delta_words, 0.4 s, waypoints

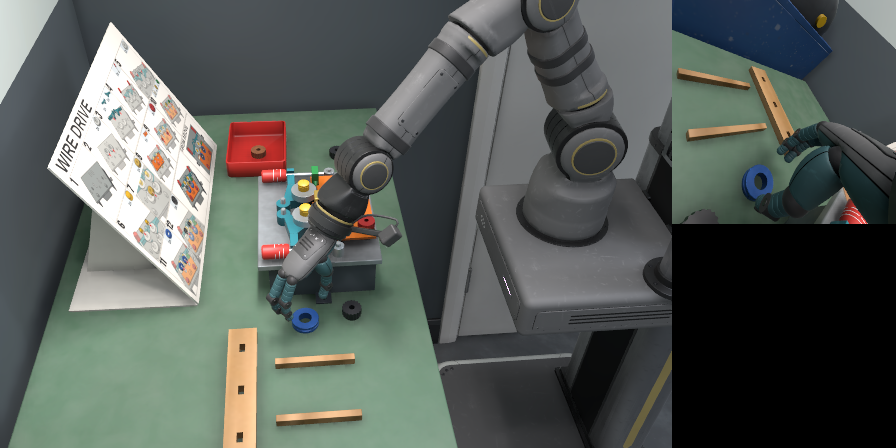R -45 715 656, -1 100 0, -82 -1 -57, 49, tips 12 8 104, 20 70 105, 6 70 105. Base. Camera 1583, 0 66 76, 100 0 0

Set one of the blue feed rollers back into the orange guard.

R left 1 down 36 away 1 tipaway 0 open 1t500500500i500500500m500500500 B500500500
